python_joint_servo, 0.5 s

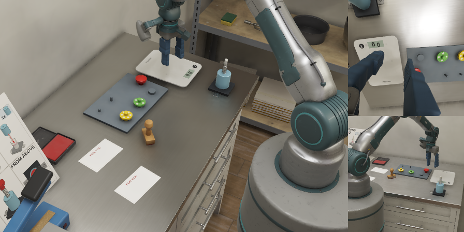R joints 4 48 79 0 53 -4, 679 -48 1034, -1 0 -100, 0 100 0, 52. Torso joints 318. Camera -330 865 1965, 54 -52 -66, -65 -76 7
arm.servo_j([0.073, 0.845, 1.387, -0.002, 0.918, -0.074])
arm.gripper.move(0.052)
torso.move(0.318)

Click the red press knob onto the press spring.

arm.servo_j([-0.044, 1.048, 1.103, 0.004, 0.992, 0.039])
